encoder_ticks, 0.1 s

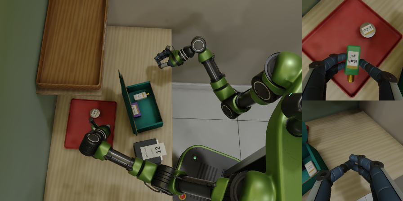R joints 34 3 115 59 -98 58, 561 -358 972, 74 0 -67, 0 -100 0, 0, tips 0 -4 140, 12 1 145, -12 1 145. L joints -2 34 68 47 -103 59, 703 86 911, 34 -23 -91, -57 -82 0, 27, tips 0 22 145, 12 -22 146, -12 -22 146. Torso joints 627. Base. Camera 389 442 2468, 8 -36 -93, -93 -35 6
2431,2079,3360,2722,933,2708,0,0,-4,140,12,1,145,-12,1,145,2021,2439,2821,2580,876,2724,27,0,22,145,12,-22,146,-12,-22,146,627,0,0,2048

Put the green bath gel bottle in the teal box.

2431,2078,3361,2722,933,2708,0,0,-11,143,12,5,147,-12,5,147,2044,2325,3045,2600,806,2803,12,0,10,141,12,-13,143,-12,-13,144,627,0,0,2048
